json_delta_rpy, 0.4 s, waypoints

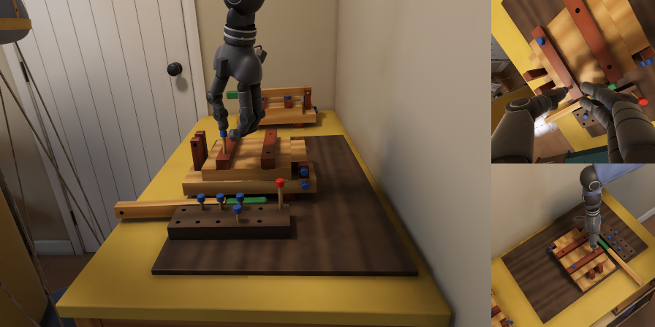R 674 -294 184, -15 21 -97, 59 -77 -25, 24, tips 0 -24 176, 15 22 178, -15 22 178. Base. Camera 605 -980 394, 12 91 -40, 98 -17 -8

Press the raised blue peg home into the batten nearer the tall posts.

{"arm": {"position": {"x": -0.9, "y": -0.7, "z": -3.7}, "rotation": {"roll": -0.1, "pitch": 0.0, "yaw": -0.1}, "thumb": {"thumb_x": 0.0, "thumb_y": 0.5, "thumb_z": 0.0}, "index": {"index_x": 0.0, "index_y": 0.2, "index_z": 0.4}, "middle": {"middle_x": 0.0, "middle_y": 0.0, "middle_z": 0.4}}}
